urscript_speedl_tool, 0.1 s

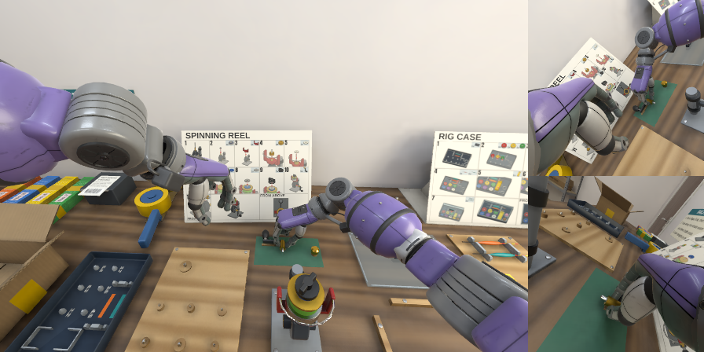R 55 496 377, -23 97 -6, -97 -22 3, 3, tips 15 34 124, 16 59 125, 6 44 66, -10 41 57. L -93 275 284, 0 100 0, -54 0 -84, 33, tips 15 -23 124, 24 -71 125, 6 -71 125, -10 -40 66. Base. Head 3 34. Camera 514, 0 56 83, 100 0 0

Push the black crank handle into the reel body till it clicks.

speedl(in_tool([0.005, 0.015, -0.065, 0.00, 0.00, 0.00]), a=5) # right
rq_move(255) # right
set_thumb([0.000, 0.000, 0.000]) # right
set_index([0.000, 0.000, 0.000]) # right
set_middle([0.001, 0.006, -0.016]) # right
set_ring([0.000, 0.009, -0.011]) # right
speedl(in_tool([0.000, 0.000, 0.000, 0.00, 0.00, 0.00]), a=5) # left
rq_move(167) # left
set_thumb([0.000, 0.000, 0.000]) # left
set_index([0.000, 0.000, 0.000]) # left
set_middle([0.000, 0.000, 0.000]) # left
set_ring([0.000, 0.000, 0.000]) # left
set_base([0.000, 0.000, 0.00])
set_head([0.00, 0.00])
